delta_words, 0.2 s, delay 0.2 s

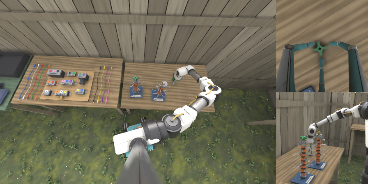R 450 1139 597, 14 97 21, 46 12 -88, 70, tips 0 -38 199, 32 18 199, -44 24 201. Base. Camera 1165, 0 93 36, 100 1 0

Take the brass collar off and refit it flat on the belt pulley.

R right 1 up 35 tipnear 6 ccw 8 tipleft 3 close 5t500500500i500499500m510496499 B500500500
